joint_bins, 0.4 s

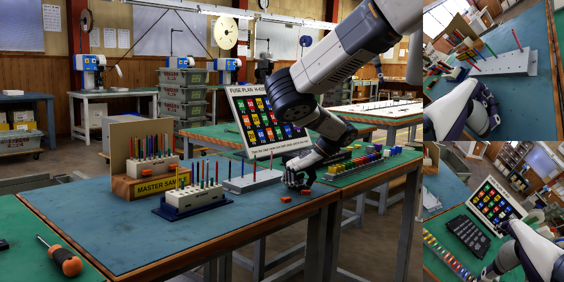R joints 10 139 -50 130 -34 3 153, 356 -471 322, 0 0 -100, 100 0 0, 96, tips 15 -12 123, 21 106 124, 4 106 125, -13 107 122, -28 104 102. L joints 53 -4 -110 81 -156 96 -48, 416 -70 -4, 3 2 -100, -86 -50 -4, 0, tips 17 -36 106, 19 -52 108, 6 -43 67, -10 -40 60, -21 -40 54. Torso joints 814. Base. Camera -24 963 372, 58 -79 -20, -80 -59 2

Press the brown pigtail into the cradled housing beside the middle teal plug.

128 128 128 128 128 128 128 255 128 128 128 128 128 128 128 128 128 128 128 128 128 128 128 124 132 138 135 121 137 121 0 129 127 128 129 129 127 128 128 126 128 127 127 128 127 126 128 128 128 128
